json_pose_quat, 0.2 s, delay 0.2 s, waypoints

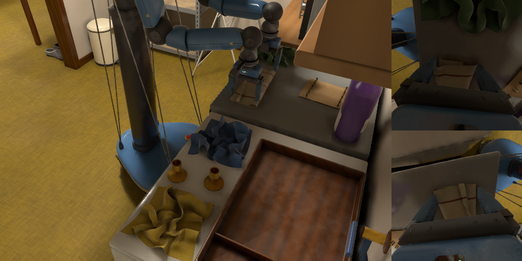R 471 -128 893, 0 0 -100, -100 1 0, 94. L 471 112 893, 0 0 -100, 100 -1 0, 94. Base. Camera 757 -1108 1610, -33 66 -67, 89 45 0
{"right": {"position": [0.471, -0.128, 0.893], "rotation": [0.001, 0.703, -0.711, 0.002], "gripper": 0.094}, "left": {"position": [0.471, 0.112, 0.893], "rotation": [0.003, -0.712, -0.702, 0.000], "gripper": 0.094}, "base": [0.000, 0.000, 0.000]}

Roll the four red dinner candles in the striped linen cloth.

{"right": {"position": [0.468, -0.124, 0.903], "rotation": [-0.025, 0.702, -0.711, 0.024]}, "left": {"position": [0.471, 0.101, 0.903], "rotation": [-0.004, -0.712, -0.702, -0.006]}}
